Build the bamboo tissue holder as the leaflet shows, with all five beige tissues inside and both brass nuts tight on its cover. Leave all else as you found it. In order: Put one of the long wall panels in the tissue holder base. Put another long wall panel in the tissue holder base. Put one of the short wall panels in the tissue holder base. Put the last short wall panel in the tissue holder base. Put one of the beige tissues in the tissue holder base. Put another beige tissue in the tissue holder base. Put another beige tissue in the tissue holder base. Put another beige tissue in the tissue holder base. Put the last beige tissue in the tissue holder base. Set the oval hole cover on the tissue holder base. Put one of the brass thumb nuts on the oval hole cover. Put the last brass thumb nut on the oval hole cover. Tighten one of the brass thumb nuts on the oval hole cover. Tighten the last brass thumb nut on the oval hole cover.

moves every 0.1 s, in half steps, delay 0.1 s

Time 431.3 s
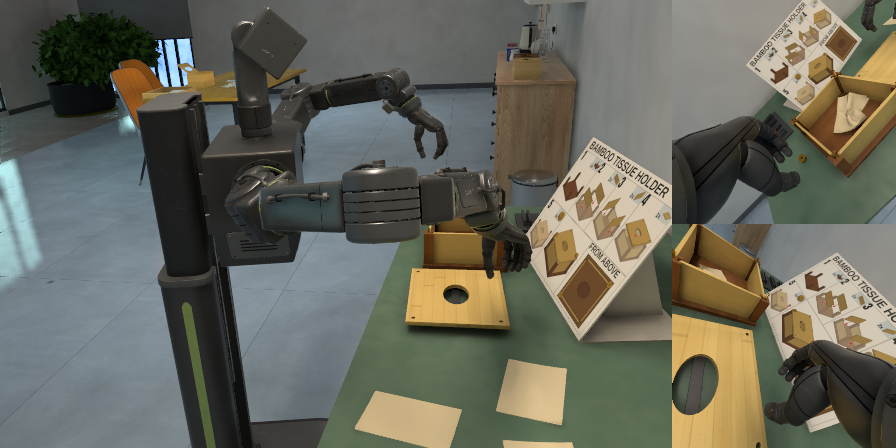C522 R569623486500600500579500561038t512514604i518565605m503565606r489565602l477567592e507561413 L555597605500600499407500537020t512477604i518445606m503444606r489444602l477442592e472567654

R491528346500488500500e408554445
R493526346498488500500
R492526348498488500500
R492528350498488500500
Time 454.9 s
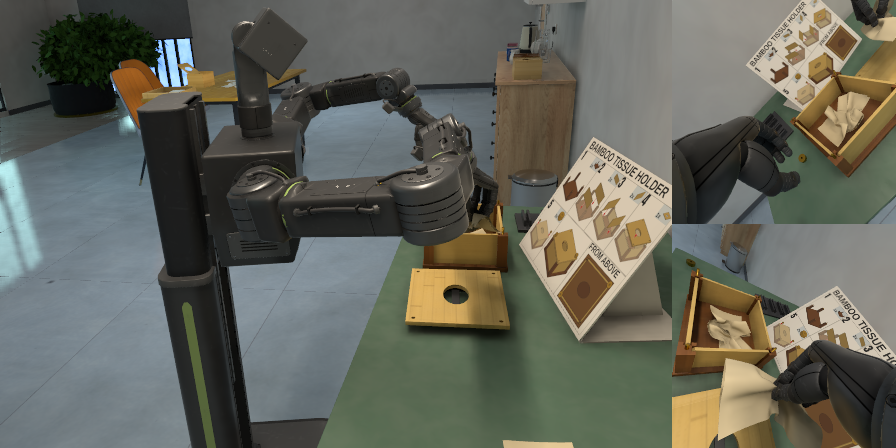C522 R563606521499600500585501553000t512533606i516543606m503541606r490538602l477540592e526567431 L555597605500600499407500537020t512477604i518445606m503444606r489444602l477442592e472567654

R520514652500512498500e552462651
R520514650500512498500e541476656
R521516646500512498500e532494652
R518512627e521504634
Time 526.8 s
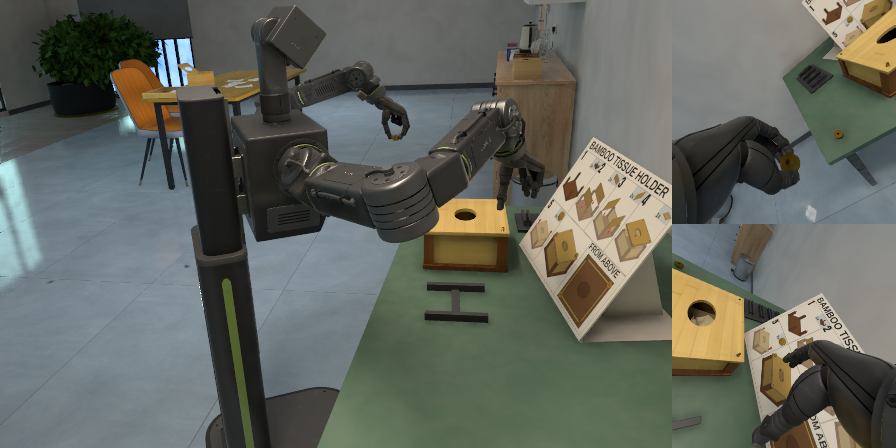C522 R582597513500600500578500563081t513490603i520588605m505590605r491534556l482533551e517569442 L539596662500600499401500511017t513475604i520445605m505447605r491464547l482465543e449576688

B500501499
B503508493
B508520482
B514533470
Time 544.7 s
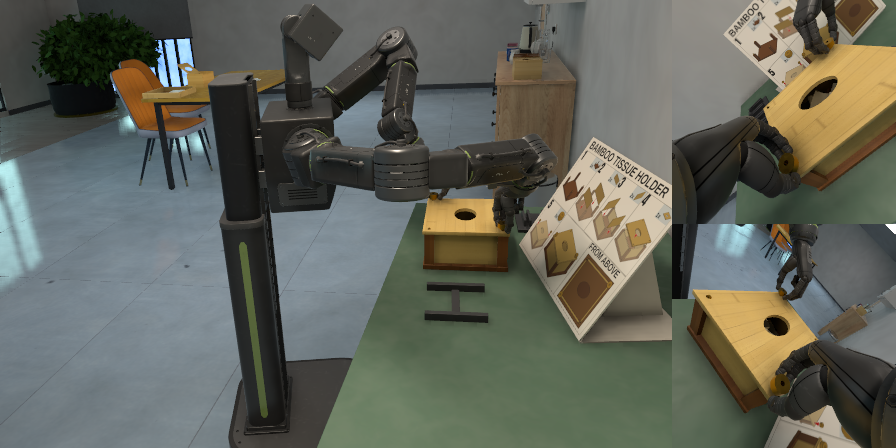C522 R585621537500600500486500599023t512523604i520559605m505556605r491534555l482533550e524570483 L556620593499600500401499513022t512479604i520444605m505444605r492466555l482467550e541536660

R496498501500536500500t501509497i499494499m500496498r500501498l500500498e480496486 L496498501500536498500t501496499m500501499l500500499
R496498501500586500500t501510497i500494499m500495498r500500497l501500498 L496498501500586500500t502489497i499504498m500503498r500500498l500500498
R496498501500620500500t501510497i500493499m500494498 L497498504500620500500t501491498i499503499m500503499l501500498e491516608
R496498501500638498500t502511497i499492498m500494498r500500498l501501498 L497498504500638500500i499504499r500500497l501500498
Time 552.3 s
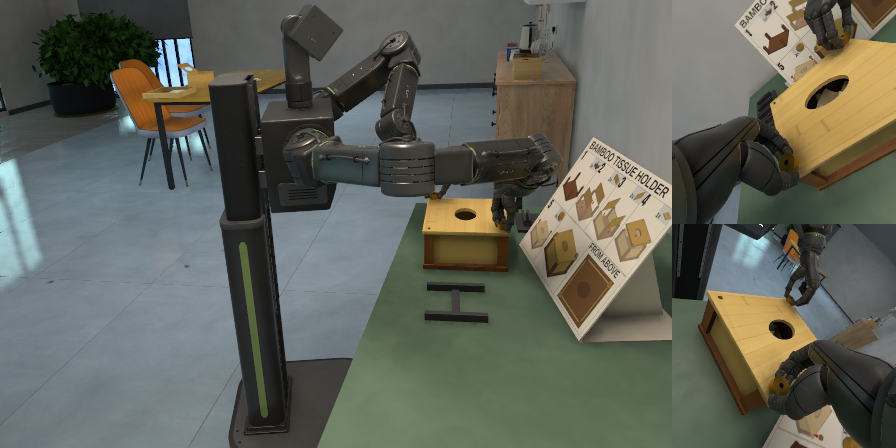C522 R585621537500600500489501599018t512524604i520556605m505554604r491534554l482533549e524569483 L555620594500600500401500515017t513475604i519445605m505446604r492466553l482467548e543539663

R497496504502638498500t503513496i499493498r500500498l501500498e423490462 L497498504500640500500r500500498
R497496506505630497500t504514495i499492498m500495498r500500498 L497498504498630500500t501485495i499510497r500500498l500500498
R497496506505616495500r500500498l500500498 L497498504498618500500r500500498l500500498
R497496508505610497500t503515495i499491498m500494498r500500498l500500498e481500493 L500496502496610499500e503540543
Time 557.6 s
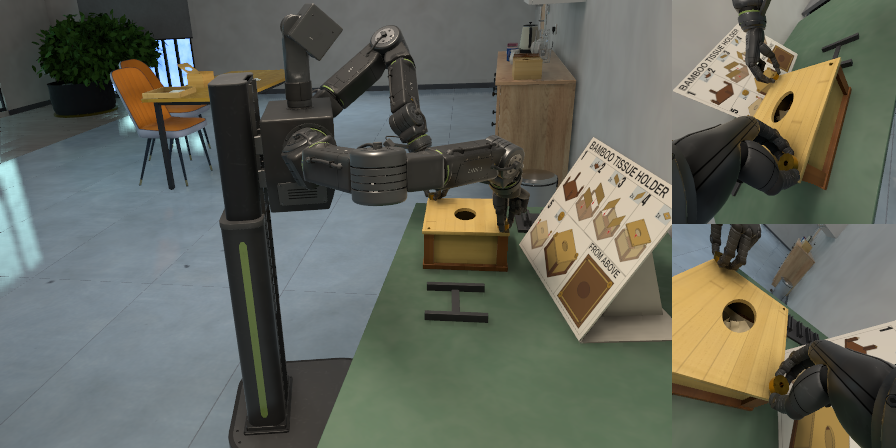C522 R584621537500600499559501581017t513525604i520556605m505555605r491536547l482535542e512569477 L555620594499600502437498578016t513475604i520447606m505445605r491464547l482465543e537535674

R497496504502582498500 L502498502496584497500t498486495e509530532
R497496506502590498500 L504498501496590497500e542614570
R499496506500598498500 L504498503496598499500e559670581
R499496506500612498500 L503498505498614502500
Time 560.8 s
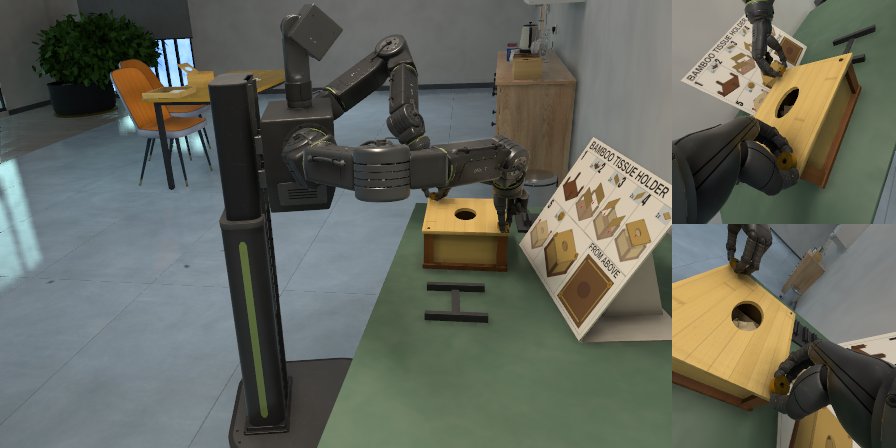C522 R584621537499600498552502585017t512526604i521555606m505554605r492534552l483533547e514569478 L555621594499600502431497573018t513474603i520443605m505443605r492466553l483467547e540542677

R495496505505606497500r500500498l500500498 L500496500496606499500m500508497r500500498l500500498e505542541
R497496506503606496500 L502496500494606499500r500500498e529608554
R497496506503610496500r500500498l500500498e519492509 L502496500494608501500t502488496i499509498r500500498l500499498
R499496506501620496500 L500498502496620501500t502486496i499507498m500506498r500500498
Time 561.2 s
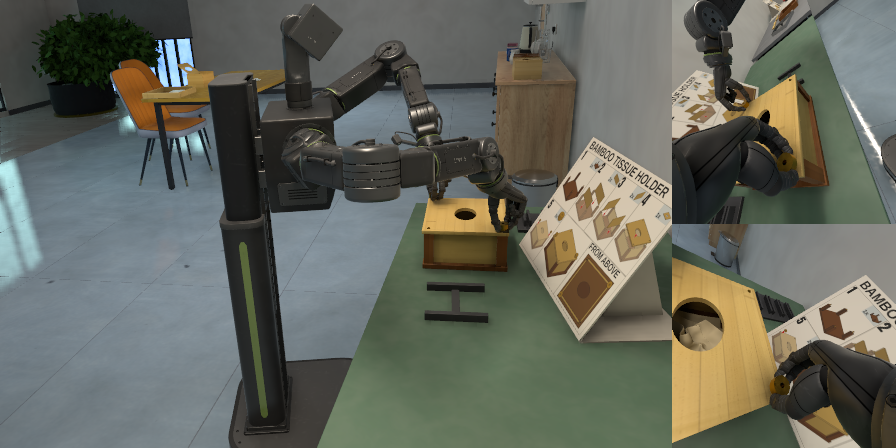C522 R584621537499600499590501543016t512526604i520555605m505554605r492534550l482533545e509568476 L556621594500600503483497598018t512475604i520445604m505444604r492467550l482467545e540546683

R499496506501630496500t504512496i499492498m500494498e566470538 L500498502496630501500t502488497i499506499m500505499
R499496506501624496500t502505499i499497499m500498499l500500501 L498496502495626503500t500495499i500503500m500502500r500499500
R499496506501604494500t500499500i500501500m500501500r500500501e570450553 L498496502495606503500t499501500i500500499m500499500r500500501l500501501
R499496506499556496500t500499500 L496498501495556503500t499501500i500499500
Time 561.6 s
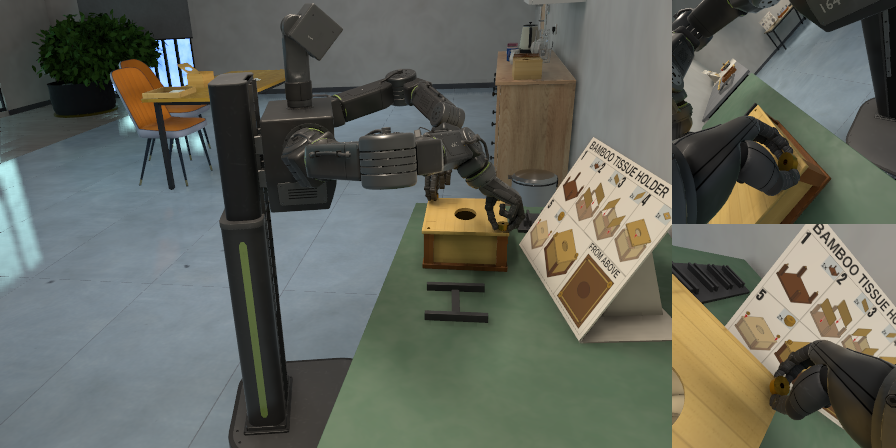C522 R584621538499600500598501479018t511525604i520555605m505554605r492534548l482533544e516564480 L556621594501600502546498589019t513475604i520444605m506444605r492466549l482466544e547565684

R499496504499502496500t501499500i500502500m500502500 L496498501498500502500t499502499i500499499m500498499
R497496504498444498500t502499500i500503500m500502500 L496498501500442500500t499502500i500498500m500498500
R498496502500400500500t502496500i500505500m500505500 L498498502500400498500t499503500i500497500m500497500e468442543
R496496499500380500500t502494500i500505500m500505500r500500503l500500501 L496498501500380498500t500502500i500498500
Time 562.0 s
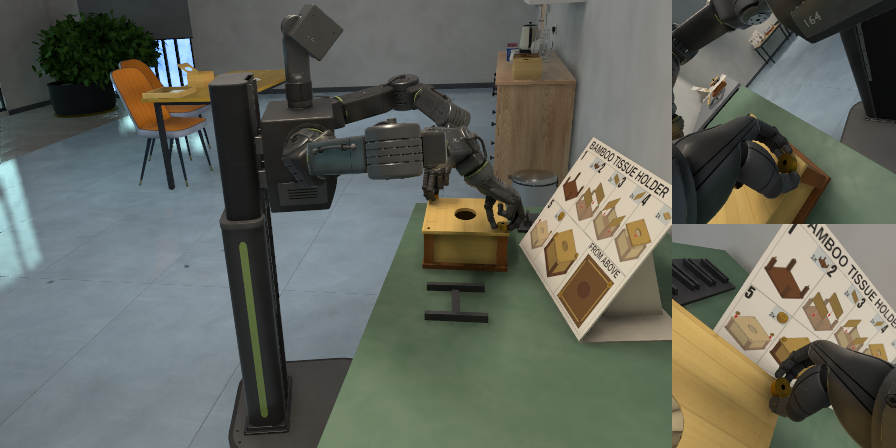C522 R584621538500600500598500479023t511522604i520558605m505557605r492534549l482533545e519561482 L556621594500600501545499589024t512478604i520442605m505442604r492467550l482467545e548569683

R498496498500376498500t501495500l501499502 L496496499498378498500t500503500i500498500r500500502l500500501e456374510
R500496498501380496500r500499503l500500504 L494496501496382499500t500503500m500499500r500500503l500500503
R502498498503384496500r500500502 L493496503496388499500i500498501m500499501e471406479
R502498498503388496500r500500502 L491498503496390499500t500502501m500499501
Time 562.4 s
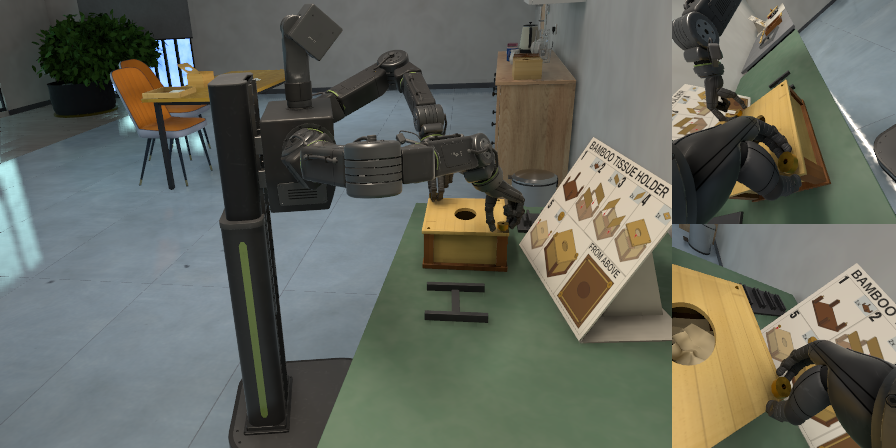C522 R584621538498600499590502543032t512517604i520562605m505562605r492533553l482532548e510566476 L556621594501600502482498598029t512481604i520440605m505440604r492467552l482467547e542553686

R502496500503384496500l500500501 L496496501496384499500r500500502l501500501
R504496501503374496500r500500502l500500501 L498496498496372497500l501500501
R502496502502362498500t500504500i500495500m500495500 L501496496496360497500t501495500i500505500m500503500r500499502l500500502
R502496502504354499500 L501496496497354495500t501494500m500501500l500500502e520464376
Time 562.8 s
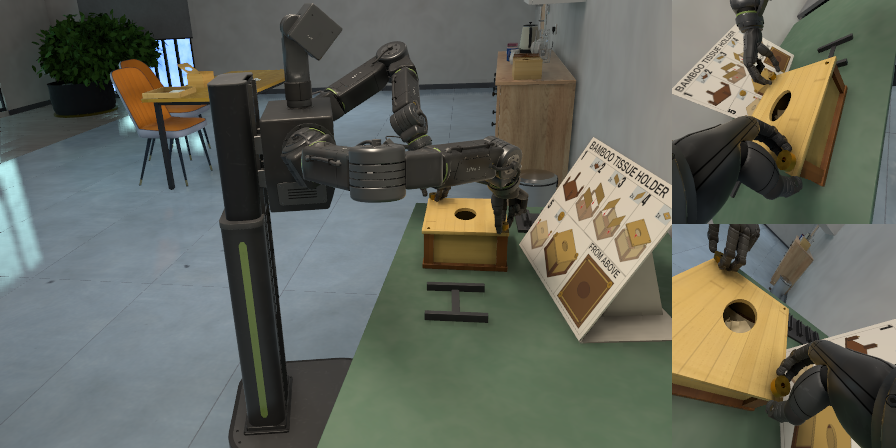C522 R584621537499600498547502588032t512517604i520562605m505562605r492533555l482533550e512568477 L555621595498600502428497569032t512483605i520439605m506438605r492467554l482467548e541547681

R501496504504362499500t500504500i500495500m500495500 L498496498497362493500t500494500i500506500e497432355
R499496506504382499500t500503500i500495500m500495500 L498496500499384494500t500495500i500501500r500500501e475416355
R497496506504416501500t500503501i500499500m500501500 L498496502501414494500t500498499i499502499m500503499e469430387
R497496506502450500500m500501500 Lt501493498i499504499m500506499r500500499l500499499
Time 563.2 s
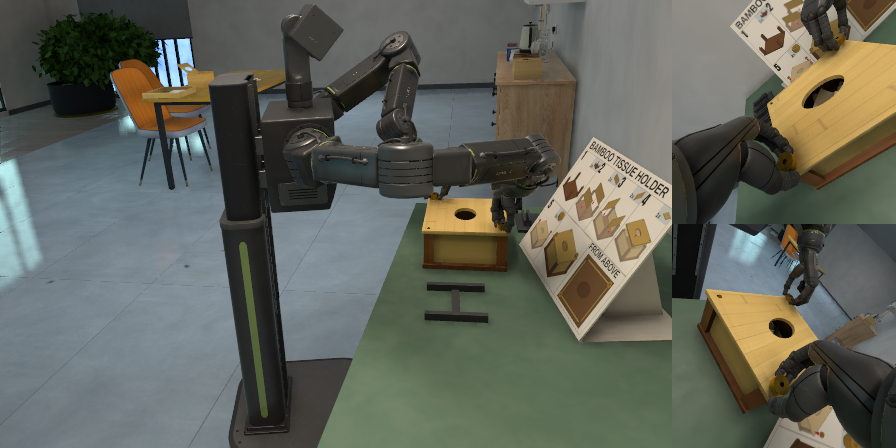C522 R585621537501600500479500598023t512521604i521557606m505556605r492533555l482533550e524570484 L555621594499600500400499506022t513476605i520443606m506440605r492466555l482467550e543539662

Rt500504500 Lt501488496i499508498m499508498r500500497l501500498
Rt501504499i499495499m500495499 L497498504502490500500t501491497i499507498m499505498
Rt501511497i499491498m500492498r500501498l501500498 Lt501490497i499507498m500506498r500500498l501500498
Rt501517494i499489497m500490497r500500497 Lt501490497i499507498r500500498l500500498
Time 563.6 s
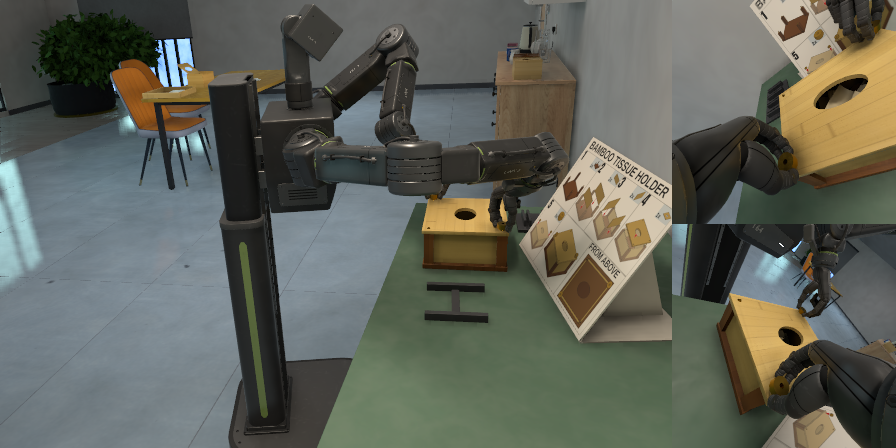C522 R584621538500600501464500593019t513523605i520555605m505555605r492533555l482533550e528570487 L555621594500600500400500490018t513474604i520444605m505443605r492466553l483467548e540534653

Rt501517494 Lt501488496i498509498m500506498r500500498l500500498
Rt501518494r500500498l501500498 Lt501486496m500507498r500500498l500500498
R498496502500512500500m499492497r500500498 L497498504500512500500t501485495i498510497r500500498l500500498
R498496502500534500500i498491498r500500498l500500498e476494484 L497498504500534500500m500508498r500500498
R498498502500566500500 L497498504500566500500t501486495r500500498l500499498e499504561
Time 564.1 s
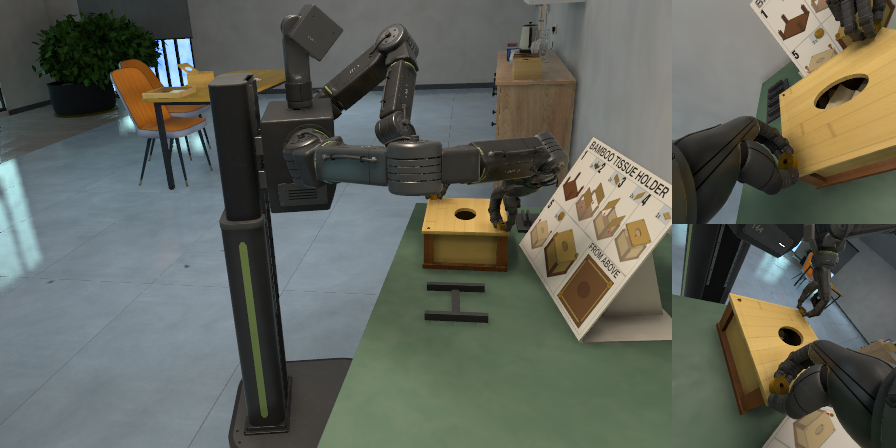C522 R584621538500600500465500594017t513524604i521554605m505554605r492534552l483533547e528570487 L555620594500600501400500491017t513473604i520444606m505443605r492466550l482467545e540534654

R498498502498600500500m500491497r500500498l500500498 L497498504498600500500
R496498501500624500500 L497498504498626502500e490518614
R496498501500638498500 L497498506500640500500m500507497r499499499l500499499
R495498503505632497500r499501498l500501499 L497498504500636500500e477504585
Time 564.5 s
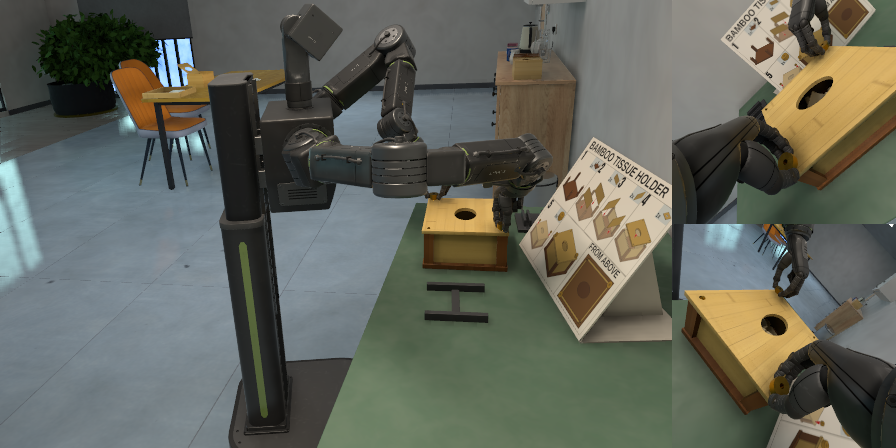C522 R584621538500600498509502600017t513525604i520554606m505554605r492533550l482533545e520569481 L555621594499600501406499533017t514474604i520445605m505444605r492466549l482466544e539535665

R497496504505614497500 L497498504498616500500e473488548
R497496504505594497500 L497498504496596499500
R497496504504580499500 L500498502496582499500t500487496m500508497r500499499e483480503
R497498504502580498500t501516495r500501499l500501499 L500498500496580497500e517546540
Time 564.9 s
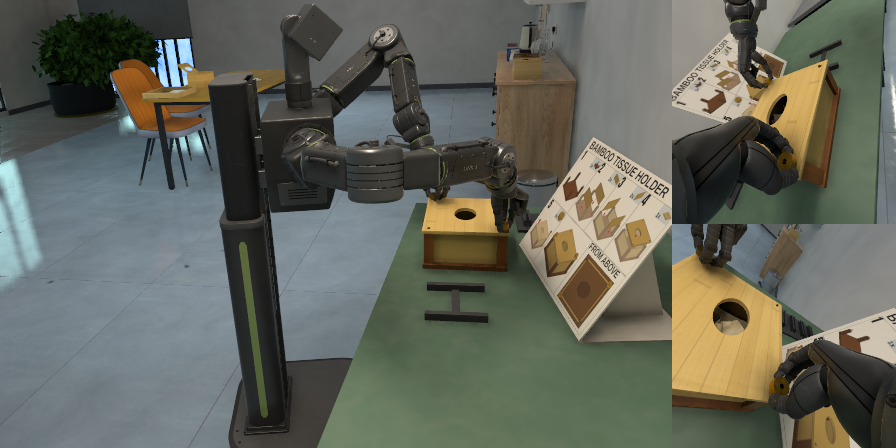C522 R584621538500600499567501574017t513524604i520554606m506554605r491534548l482534544e510568476 L555621594499600502446498584017t513473603i520445605m505442605r491465548l482465543e536534675

R497498504500588498500 L500498498496590499500e549630578
R497498504500600500500t502515496m499492497r500501499 L500498502496600501500
R499498504500614500500t502514496i499492498r500501499 L499498504497616504500t501484495i499507498m500506498r500499500
R497498504500628498500t503512496i499494498 L499498504497630504500t501485495i499506498
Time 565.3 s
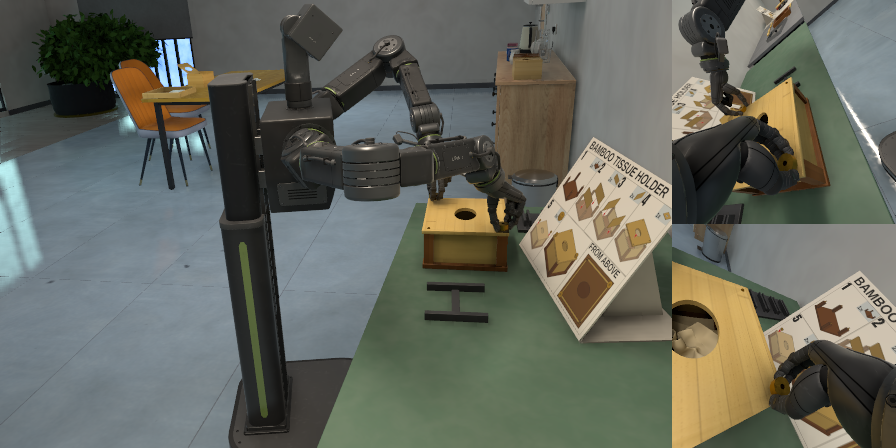C522 R584621538500600500593500536017t511524604i520553606m505555605r492535547l482535543e510567476 L556621594501600502488498599017t513475604i520446605m505444604r491465547l482465543e540546683

R497496504501624496500t501506499i499497499m500496499e575460548 L500496502495626503500t500494498i499503499m500502499
R497496504501608496500t499500500i499500500m501500500r500499500e574456554 L498496502493610503500t500501500i500501500m500501500r500501500
R498496502498560498500t500499500i500501500m501501500 L498496502495562503500t499502500i499500500m500499500
R498498502498506500500t501499500i500502500m500502500 L496498501498506502500t499502500i500499500m500499500
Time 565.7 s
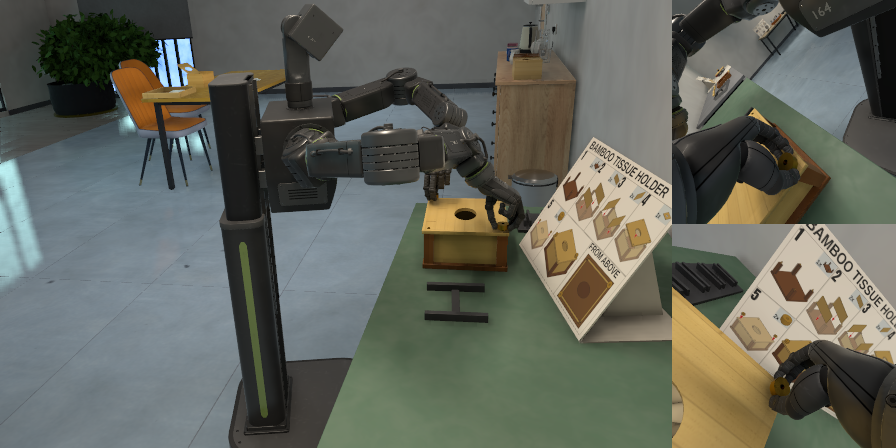C522 R584621538500600501596500474019t511523605i520554606m505555606r492535547l482535543e519562482 L556621594500600502551498586018t514475604i520445605m505443604r492464547l482465543e548566682

R498498502498448500500t501498500i500503500m500502500e467512478 L498500502500448500500t499502500i500498500m500498500e483476527
R496498501498402500500t501496500i500504500m500504500 L498500502500402498500t499504500i500496500m500496500
R496498499498382500500t501494500i500506500m500505500r500500503l500499503 L498498502498382498500t500505500i500496500m500495500r500500503l500500502e457406535
R498498500500380498500t501496500r500499503e443546464 L496496501498382500500t500505500i500496500r500501503l500501503
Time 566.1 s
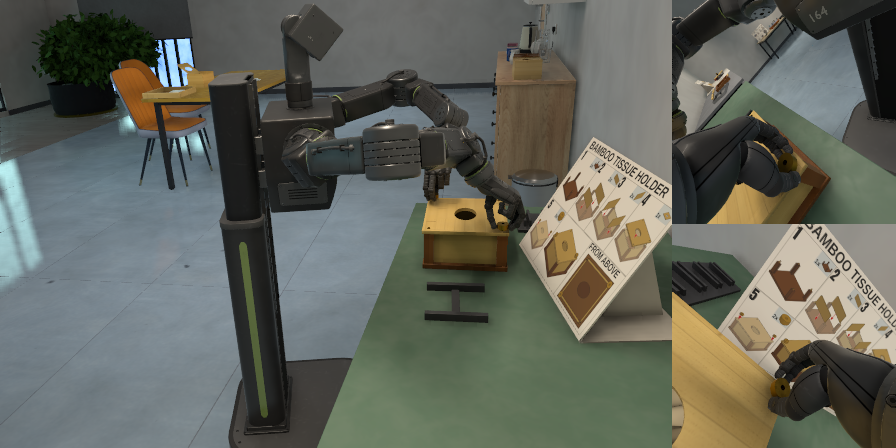C522 R584621538500600500599500485024t511521605i520557606m506558606r492534547l482535543e517562481 L556621594500600502540498592024t513478604i520442605m505441605r492465547l482465543e546564684

R500498498500386498500r500499506l500498505 L496496501496388499500m500499500r500501506l500502505
R502498498503392496500l500500503 L495498503496396499500l500501503e460384464
R502496498503396496500 L493498503498400502500l500500503e482442476
R500498500503398496500r500500502l501500501 L493498503496398501500r500500502
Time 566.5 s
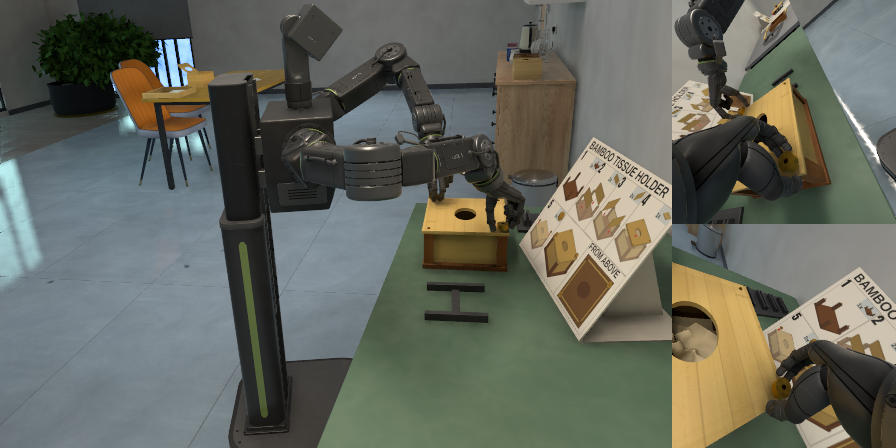C522 R584621538499600499589501546032t512517605i520562606m505562606r492533553l482533548e510568476 L556621595501600502479498598032t513483604i520439605m505438605r492466553l482467547e539545683

R502498502502388498500 L498496500496386499500r500500502
R502498502502374500500t501503500i500497500m500497500r500500502l501499502 L502496498497370495500t500498500i500502500m501501500l501501502
R502498502502360500500t500505500i500494500m500494500 L503496496497358495500t500496500i500505500m501507500e531494406
R502498502502356498500t500505500 L503496496499356496500m500509500e516466373
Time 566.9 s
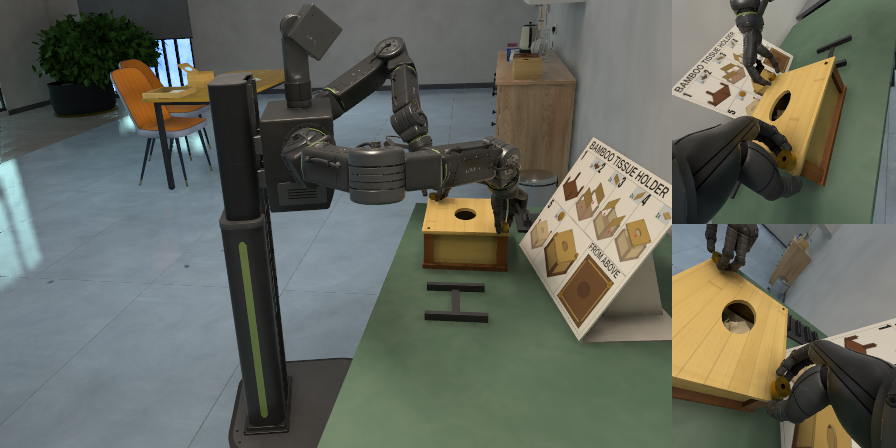C522 R584621538499600498549502587031t512517605i520562606m505561606r492533555l482533549e513569477 L555621595498600502428497570031t513483604i520439605m505438605r492466555l482467549e541544679

R499498506504370499500t500505500i500494500m500494500 L500496498499372496500t500497500i499499500m500504500
R499498506504396499500t500504500i500495500 L500496502501398494500t500497500m500498500
R497498506502450500500t500502499i500498499m500498499 L497498504501450496500t500497500
R497498504500506500500t501508498i499495498m500497498r500501498l500500499 L497498504500504498500t500497500i500499500
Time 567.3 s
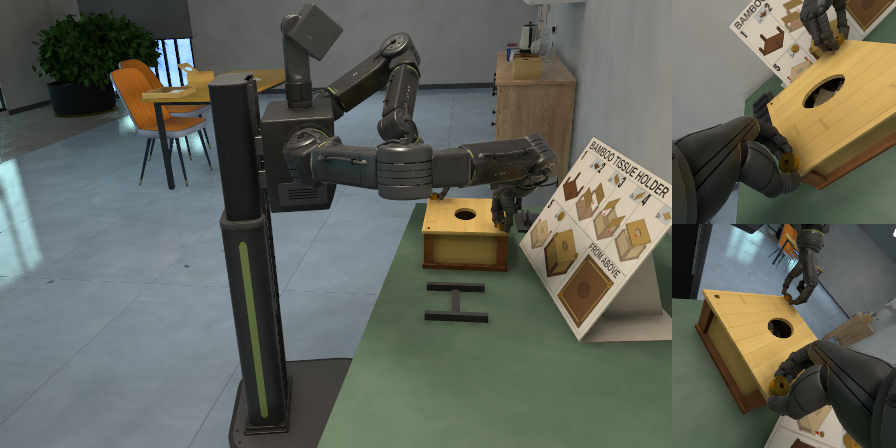C522 R585621538501600500481500598020t513523605i520556606m505555606r492533556l482533550e525570484 L556621594499600500400499507024t513479604i520440605m505444605r492466556l482468550e543540662

R496498501500564500500t501515495i499493497m500494497r500500497l500500498e458496472 L498498502500562500500i500503500m500503500l500500499
R496498501500604500500t502517495i499492498 L497498504500604500500t501492498i500506499m500506499r500500498l500500498
R496498501500630500500t502517495i499491498m499493498r500500498l501500498 L497500504500630500500t501485495i499509498m499509497e482522615
R495496503502640500500t504516495m499492497r500500498l501500498 L499500506500642500500t501484495r500500497l501500498
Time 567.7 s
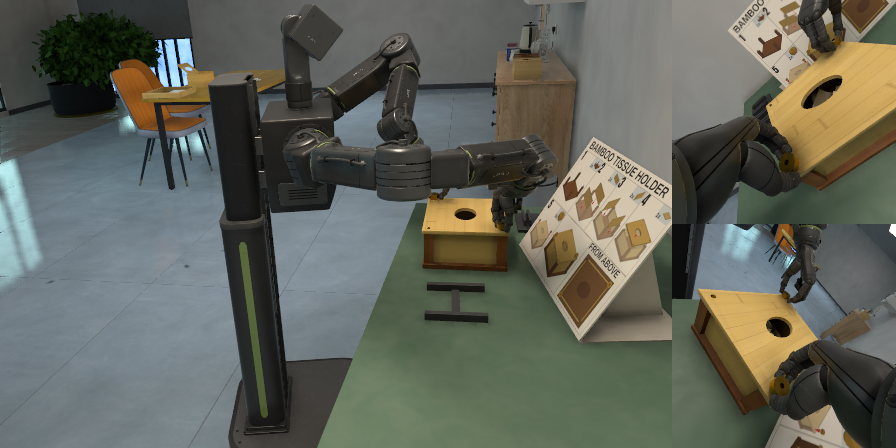C522 R584621538501600499498501600017t511525604i520554605m505554605r492533553l482533548e522570482 L556621594499600500403499524021t513477604i520442605m506444605r492466555l482468549e543541666

R495496503504634499500r500500498 L499500504500636500500i499508498m500508497l501499498
R497498506505622497500r500500498l500500498 L499498504498624500500m500508498r500500498
R497498506505612497500e473488491 L500496502496612499500r500500498l500500498e491516539
R497498506503610496500t505516495r500500498l500500498 L502496500494608499500m500509497r500500498l500500498e518580550
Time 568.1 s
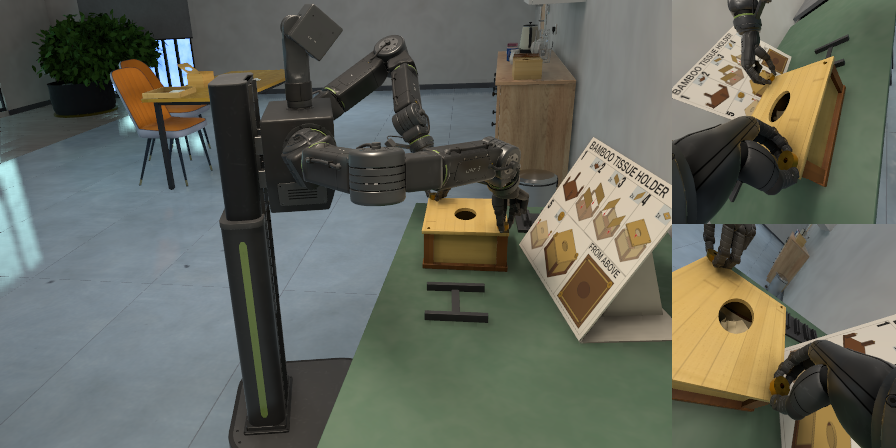C522 R584621538499600499570501572016t511525604i521554605m505553605r492533551l483533546e510569476 L556621595499600503450497586017t514473603i519442605m505445605r492466552l483467547e539542681

R497498506503612496500 L502498502494610499500t500489497i499510498r500500498e536632551
R497498506500618498500 L502498502494618501500
R497498506500628498500t506516495r500501499l500501499 L499498504495630503500t500487496i499508498r500500498l500499498
R499496506501630496500t504509498i499495499m500496499 L497498504495630503500t500493498i500504499m500504499r500500499l500500499
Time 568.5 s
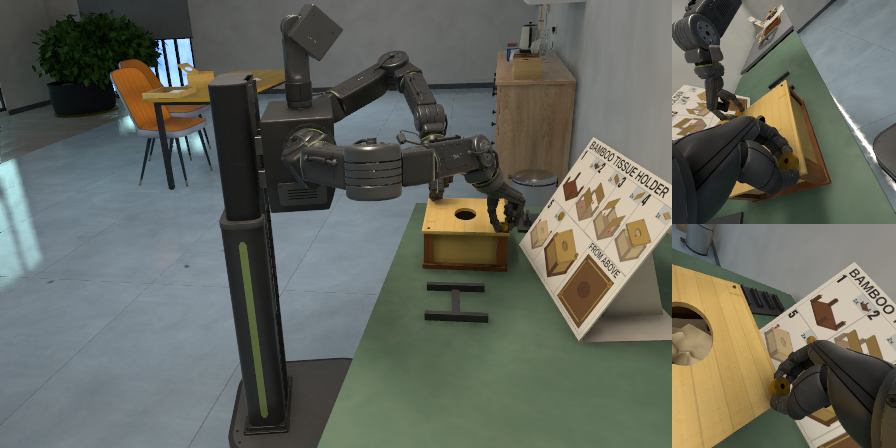C522 R584621538499600500596501528016t510525604i521554605m505553605r492533549l482533544e510567477 L556621595501600503498497600017t514474604i519444605m505446605r492466550l482467545e543556687

R499496506499616496500t500501500i500499500m500499500r500500501l500500501e578462552 L498498502495616503500t500499500i500501500m500501500r500500501l500500501e537574452
R501496506499578496500t500499500i500501500m500501500r500499501l500499501 L496498501495578503500t500501500i500499500m500499500
R499496504498522498500t500499500i500502500m500502500e521478520 L496498501497524504500t500502500i500499500m500499500r500500501l500500501
R499496504498466498500t502499500i500503500m500502500 L495498503500466502500t500502500i500498500m500498500
